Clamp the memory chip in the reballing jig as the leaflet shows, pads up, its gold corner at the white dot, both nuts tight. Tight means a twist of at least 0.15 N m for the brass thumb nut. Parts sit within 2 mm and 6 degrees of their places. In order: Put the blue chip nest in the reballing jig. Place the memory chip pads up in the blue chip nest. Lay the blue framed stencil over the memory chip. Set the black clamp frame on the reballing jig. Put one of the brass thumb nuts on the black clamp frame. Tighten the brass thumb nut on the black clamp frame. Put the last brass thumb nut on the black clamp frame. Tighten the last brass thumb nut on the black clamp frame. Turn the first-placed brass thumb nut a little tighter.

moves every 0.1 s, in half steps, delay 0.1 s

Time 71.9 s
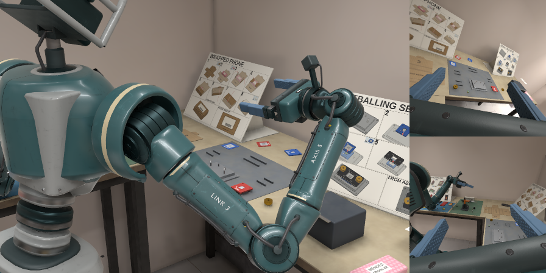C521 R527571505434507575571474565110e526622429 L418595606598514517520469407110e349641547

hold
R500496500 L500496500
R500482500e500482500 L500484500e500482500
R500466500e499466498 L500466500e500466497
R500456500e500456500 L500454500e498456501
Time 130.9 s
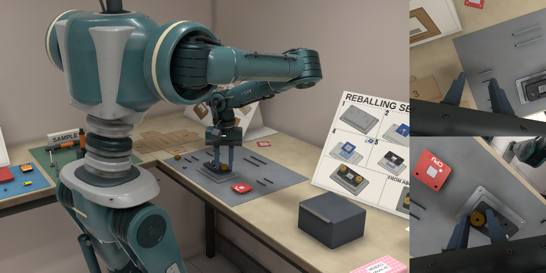C521 R509650580500600500400500507029e558563531 L507634637518598501505500400040e425601633

hold
hold
R499500499500520500500
R499500499499564499495
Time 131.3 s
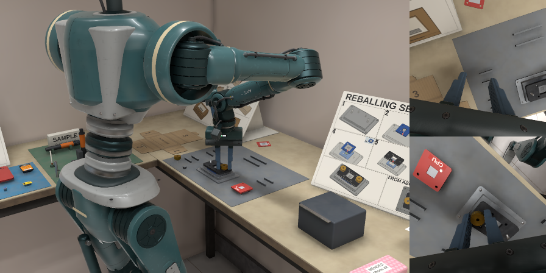C521 R509650580500600500400500508023e558563531 L507634637518598501505500400040e425601633

R499500499499596499500
R499500499500606500500
R499500499500608500500
R499502499499608499500
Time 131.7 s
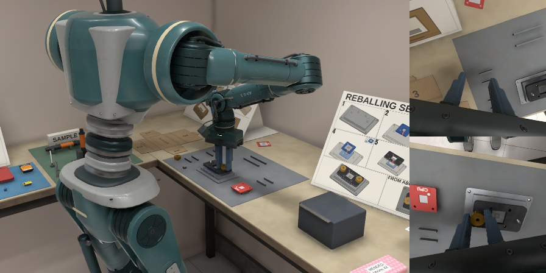C521 R509650580500600500424500565023e558566529 L507634637518598500505500400040e425601633

R499502499499608499500
R499502499499608499500
R497502497500608500500
R497502497500608500500
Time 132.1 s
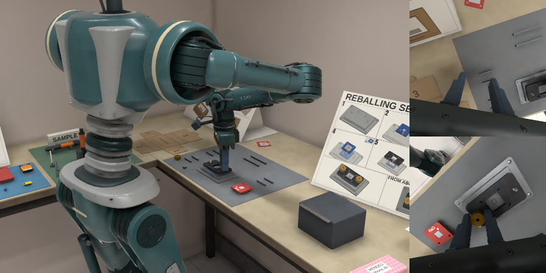C521 R509650580501600500495500600023e558572527 L507634637518598501505500400040e425601633

R497502497499608499500
R499502496499608499500e496522490
R499502496500608500500
R499502496499608499500
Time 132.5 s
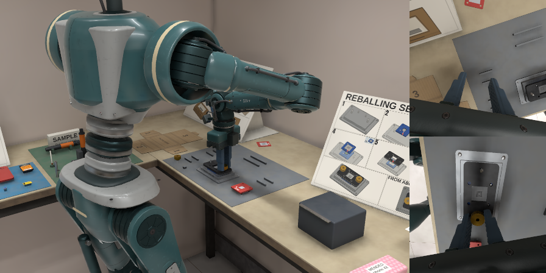C521 R509650580500600500577500564023e557578523 L507634637518598500505500400040e425601633

R499502496499608499500
R499502496499608499500
R499504496499610499500
R497504494499610499500
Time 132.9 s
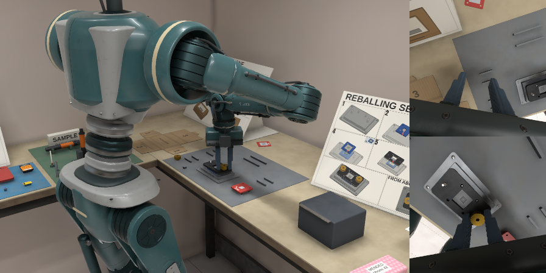C521 R509650580500600500600500497023e556583521 L507634637518598500505500400040e425601633

R497504494499608499500
R497504494497608500500e492524488
R497504494497608500500
R497504494497608500500
